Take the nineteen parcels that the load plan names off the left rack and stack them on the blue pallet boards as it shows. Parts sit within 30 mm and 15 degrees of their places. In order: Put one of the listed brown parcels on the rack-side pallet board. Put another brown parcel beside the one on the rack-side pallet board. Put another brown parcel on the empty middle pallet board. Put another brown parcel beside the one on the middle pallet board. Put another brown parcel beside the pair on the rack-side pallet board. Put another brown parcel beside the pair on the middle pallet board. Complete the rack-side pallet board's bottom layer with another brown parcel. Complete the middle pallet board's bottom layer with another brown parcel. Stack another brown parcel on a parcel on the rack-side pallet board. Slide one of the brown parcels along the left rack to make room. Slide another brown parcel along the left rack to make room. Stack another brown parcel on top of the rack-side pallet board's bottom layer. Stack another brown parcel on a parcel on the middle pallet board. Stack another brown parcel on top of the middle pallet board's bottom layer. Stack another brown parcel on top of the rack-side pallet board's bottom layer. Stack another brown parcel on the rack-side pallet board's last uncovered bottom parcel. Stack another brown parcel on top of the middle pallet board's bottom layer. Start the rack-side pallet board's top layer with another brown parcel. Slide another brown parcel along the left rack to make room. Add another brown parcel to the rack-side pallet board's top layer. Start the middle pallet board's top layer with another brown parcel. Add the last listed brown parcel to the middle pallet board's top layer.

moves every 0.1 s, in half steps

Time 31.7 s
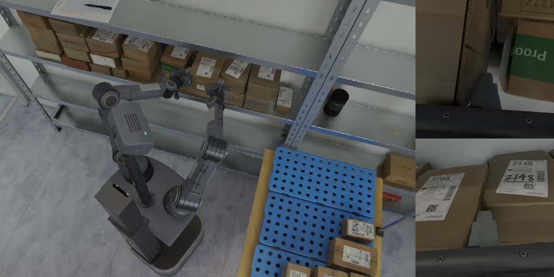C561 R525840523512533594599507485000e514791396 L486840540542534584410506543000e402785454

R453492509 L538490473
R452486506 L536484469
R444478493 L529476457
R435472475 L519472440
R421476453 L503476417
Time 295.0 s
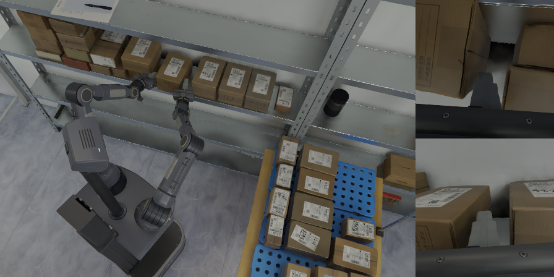C561 R480869547510495599599499490000e491833422 L436869556547533581413507548000e368797464

R508498544e478534529 L512496518
R494498527e479522520 L519498508
R480498511 L526498498
R474496502 L527498492
R470496501 L530496489
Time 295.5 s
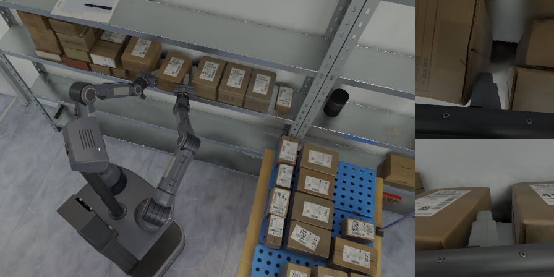C561 R480869554511496599599499489000e487837426 L439869559546533582412507547000e372798466

R470496501 L530496489
hold
R468496500
hold
L528498488
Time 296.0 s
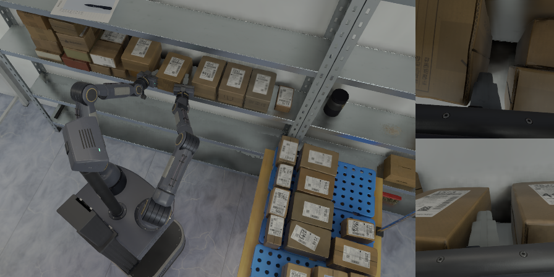C561 R480869554513496599599499487000e486837426 L439869559545534583411506546000e373798466

R467496499 L531498487
R464496500 L532496488
R464490500 L532490485
R463482494 L530484482
R458476476 L525476464
R451470454 L520472443
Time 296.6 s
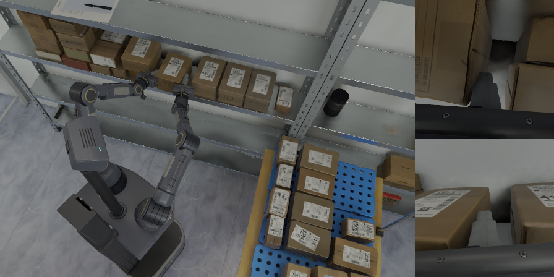C561 R480867552513496599599499486000e486834425 L439867557545534583411506545000e372797464

R445474428 L512474416
R440480408e512440462 L506482395
R436486398e508442460 L504486384
R434486392e507444458 L502490377
R432488388e505452457 L501490375
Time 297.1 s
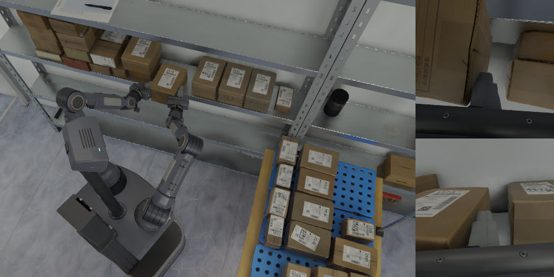C561 R473865527514497599599499486000e490819414 L432865532544534583411506545000e364789450

R432486390e503456461 L500490379
R438488407e500466468 L505492394
R446486434e496478481 L512492423
R453490466e495490494 L521494456
R459490486e493498503 L526494476
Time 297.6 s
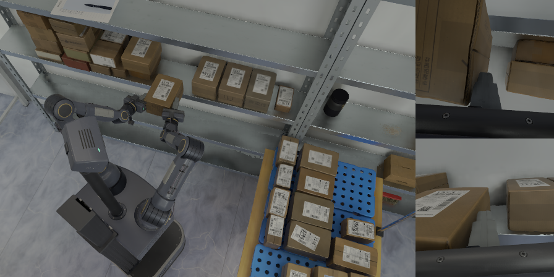C561 R469865510514497599599499486000e491811406 L428864515544535583411506545000e356787440

hold
hold
hold
B499500500
B491497500
B478491500
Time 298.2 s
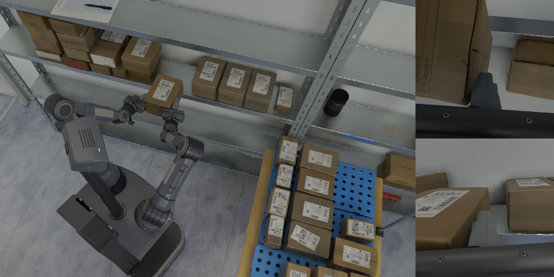C561 R468865510514497599599499486000e491811405 L428865515544535583411506545000e355787438

L527488482502508497500 B463485500
B454481501
L527490485 B451480501
B457483501
B471489500
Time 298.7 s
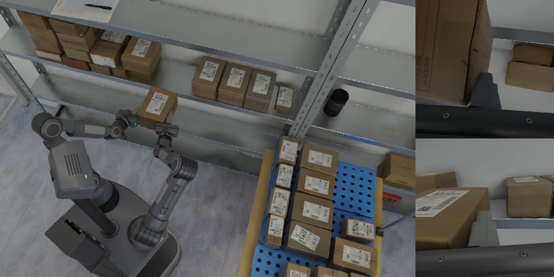C561 R461864485514496599599499486000e484811382 L420864490544534583411507545000e348787416

B487495500
hold
hold
hold
hold
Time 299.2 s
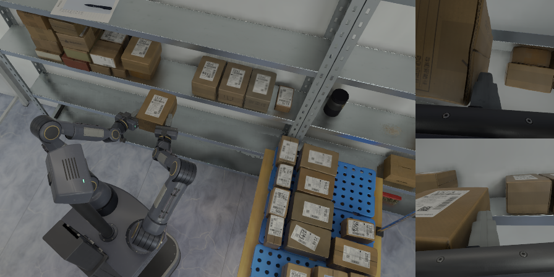C561 R461865484514497599599499486000e484811379 L420865489544535583411507545000e348787413

hold
hold
hold
hold
B501500499
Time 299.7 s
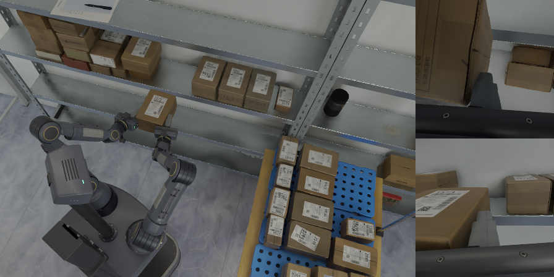C561 R461865483514497599599499486000e483811379 L420864488544535583411507545000e348787413

B502500497
B504500494
B506499492
B508499490
B509499488
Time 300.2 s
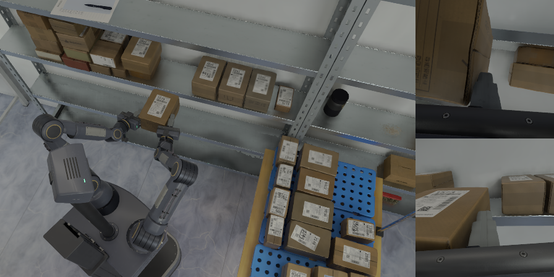C561 R465865484516497599599499484000e486811379 L424864489546535582412507547000e351787415

B509499487
B510499486
B510499486
B511499485
B511499485
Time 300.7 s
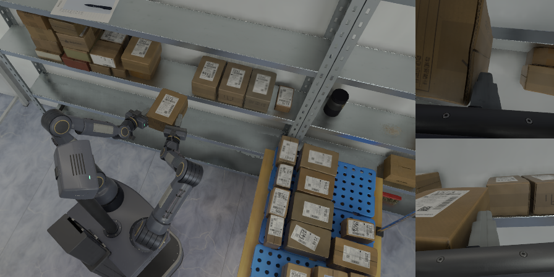C561 R475865484521497598598499479000e491811378 L435864491550535579414507551000e358787421

B511499485
B509499487
B508499488
B507499490
B506499492
